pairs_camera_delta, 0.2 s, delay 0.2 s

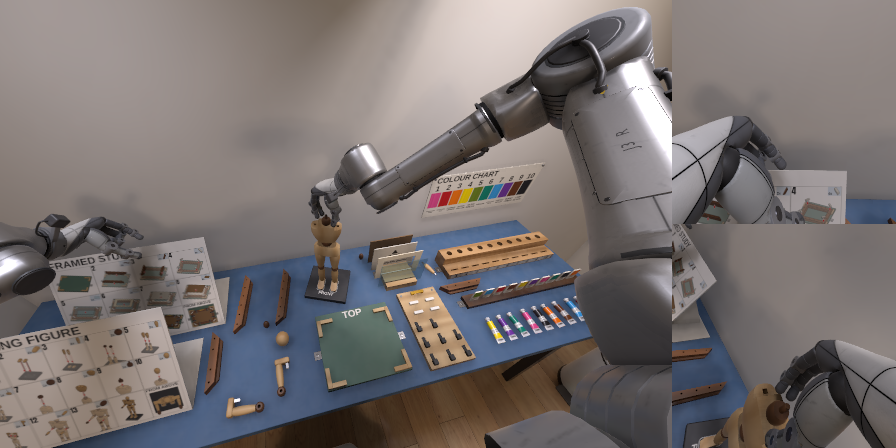R -29 -18 709, 0 74 67, -68 -49 54, 41, tips 14 22 134, 25 79 135, 7 80 135, -11 43 71. L -506 52 629, 51 42 75, 49 57 -66, 34, tips 13 -16 134, 17 -86 136, 7 -47 80, -11 -43 71. Base. Head -13 42. Camera 803, 0 -74 -67

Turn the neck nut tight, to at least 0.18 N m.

R: position x=+0 y=+2 z=+2 rotation rx=+0.0 ry=+0.0 rz=+0.1 grip=-8 thumb thumb_x=+1 thumb_y=+5 thumb_z=+0 index index_x=+0 index_y=-4 index_z=+0 middle middle_x=+0 middle_y=-5 middle_z=+0 ring ring_x=+0 ring_y=-1 ring_z=+0 | L: position x=+0 y=+0 z=+0 thumb thumb_x=+0 thumb_y=+1 thumb_z=+0 index index_x=+1 index_y=+0 index_z=+0 middle middle_x=+0 middle_y=+0 middle_z=+0 ring ring_x=+0 ring_y=+0 ring_z=+0 | base forward=+0 left=+0 turn_left=+0.0 | head pan=+0.1 tilt=+0.0
